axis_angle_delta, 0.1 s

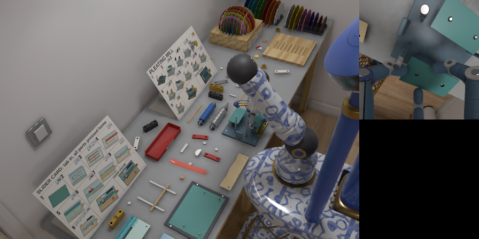R 304 -211 89, -1 1 -100, 1 -100 -1, 49, tips 0 -30 136, 30 15 138, -30 15 137. Base. Camera -65 815 1290, 42 -54 -73, -84 -53 -9

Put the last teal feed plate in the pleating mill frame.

position: -0.1 0.0 -1.1; rotation: -0.97 0.25 -0.04 0.3; gripper: 3.4; thumb: 0.0 0.0 0.0; index: -0.6 -0.1 -0.2; middle: 0.6 -0.2 -0.2
base: 0.0 0.0 0.0
